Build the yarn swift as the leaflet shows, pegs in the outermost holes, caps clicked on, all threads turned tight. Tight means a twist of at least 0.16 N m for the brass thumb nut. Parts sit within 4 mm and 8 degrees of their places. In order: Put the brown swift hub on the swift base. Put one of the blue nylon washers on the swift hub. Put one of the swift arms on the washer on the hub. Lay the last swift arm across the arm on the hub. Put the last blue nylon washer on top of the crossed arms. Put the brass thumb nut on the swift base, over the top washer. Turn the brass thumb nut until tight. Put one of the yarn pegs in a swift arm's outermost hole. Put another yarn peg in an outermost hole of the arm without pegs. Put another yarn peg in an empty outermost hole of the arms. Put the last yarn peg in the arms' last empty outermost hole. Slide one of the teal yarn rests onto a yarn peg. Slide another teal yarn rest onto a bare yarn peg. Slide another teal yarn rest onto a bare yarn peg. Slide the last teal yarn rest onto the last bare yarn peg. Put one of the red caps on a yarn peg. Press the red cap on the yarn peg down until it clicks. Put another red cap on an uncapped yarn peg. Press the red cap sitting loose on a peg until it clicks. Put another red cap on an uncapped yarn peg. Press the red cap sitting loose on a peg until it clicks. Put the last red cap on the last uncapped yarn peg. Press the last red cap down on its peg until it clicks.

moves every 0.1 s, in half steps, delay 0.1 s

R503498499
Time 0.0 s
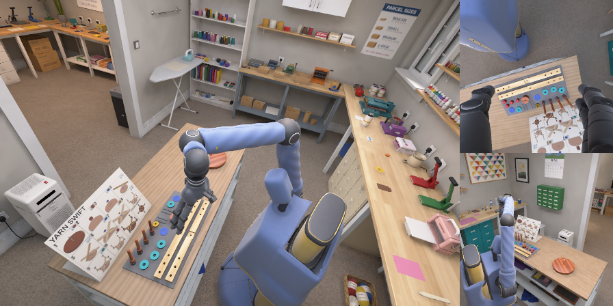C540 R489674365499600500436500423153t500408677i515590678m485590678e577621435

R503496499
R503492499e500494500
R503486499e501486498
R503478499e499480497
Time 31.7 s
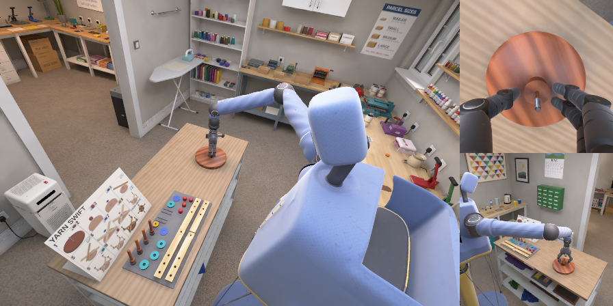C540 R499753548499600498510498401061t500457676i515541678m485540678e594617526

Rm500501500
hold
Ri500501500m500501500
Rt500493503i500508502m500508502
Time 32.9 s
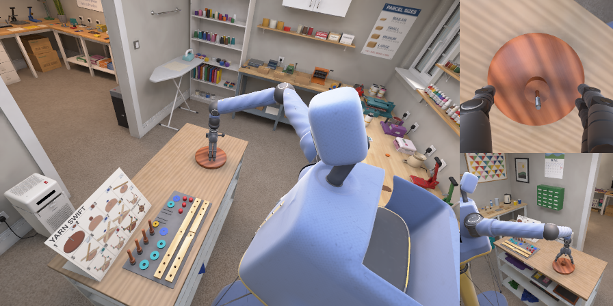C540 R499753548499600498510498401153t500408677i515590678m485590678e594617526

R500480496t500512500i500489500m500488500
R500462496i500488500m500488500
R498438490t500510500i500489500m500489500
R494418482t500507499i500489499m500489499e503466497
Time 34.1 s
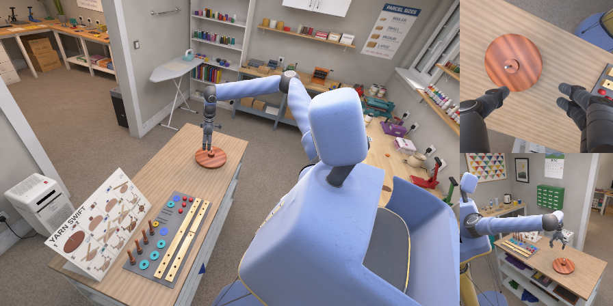C540 R490716522499600499498499400089t500438677i515549678m485549678e594600523

R464470398498512499500t500510499i500487483m500487483e452468486
R466474399498512499500t500509500i500489487m500489487e453484489
R464476398498512499500t500512493i500497493m500497493e452496491
R463480400498514499500t500512488i500497498m500497498e446498488
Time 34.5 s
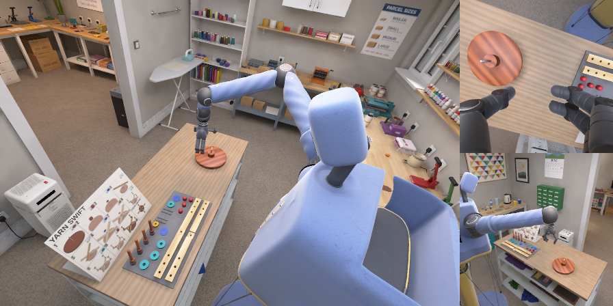C540 R481710497499600499487499401058t500452675i515533661m485532661e582592519

R464482398500514500500t500512484e442488482
R462484398500512500500t500510491i500499500m500499500e437464474
R463484396498514499500t500503501i500496499m500496499e432464470
R463486396498514499500t500496504i500499500m500499500e435484475
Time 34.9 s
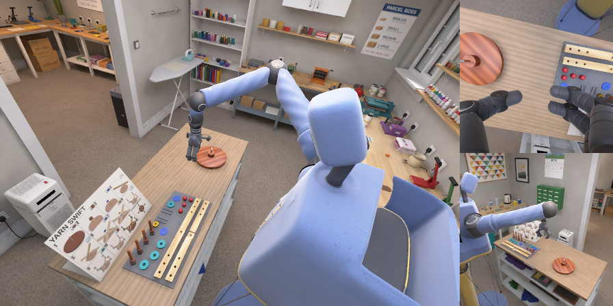C540 R473707475500600499477499403043t500465662i515531660m485531660e567585513

R465494397500514500500t500501497e436500478
R462494398499514502500t500504494e433504474
R464498398500512500500e431508473
R463498396500512500500i500497499m500497499e426510469
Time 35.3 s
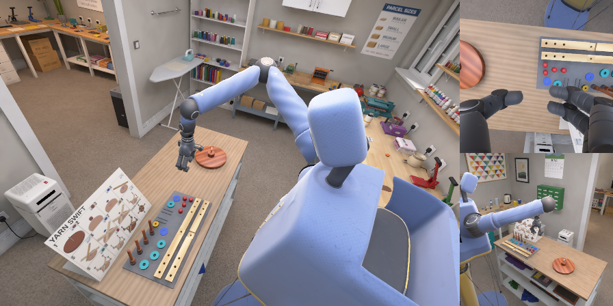C540 R467706455500600500468500405041t500466659i515530660m485530660e556584508

R462502398500512500500i500501500m500501500e426508465
R463504396498514499500i500501500m500501500e424510460
R465508397498514499500e427514461
R464510398499512502500e425518456
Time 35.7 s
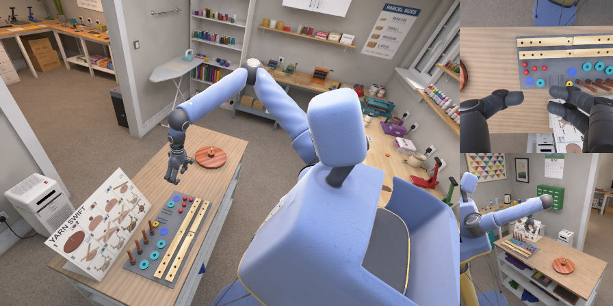C540 R458708430501600500457500410041t500467658i515530660m485530660e534585496

R463516400499512502500e426522454
R465526401500512500500e425528451
R469542407500510500500e427540452
R473558419499510502500e437548459
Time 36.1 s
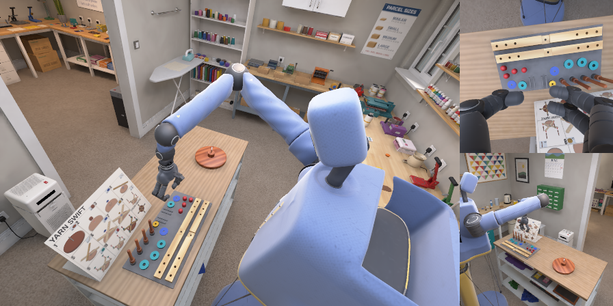C540 R451714409501600500449500414041t500468658i515531660m485530660e517591484

R478576434499510502500
R483588447499508502500
R486594460499506502500
R491596470e466572477
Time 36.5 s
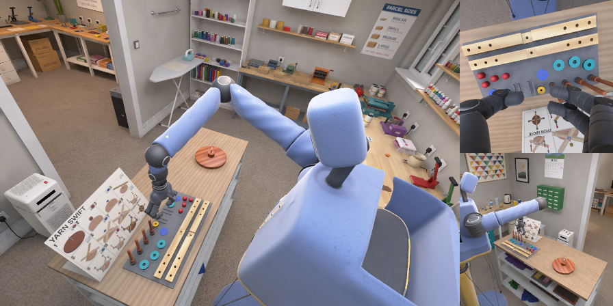C540 R446733397501600500444500417041t500468658i515531660m485530660e505605476

R495592481
R500582485
R499570491e494576500
R500556494
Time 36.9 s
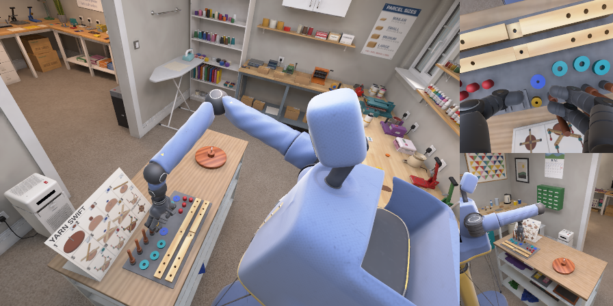C540 R446752394500600500444500417041t500468658i515531660m485530660e501620474

R502542496
R500528496
R500518496
R501510498
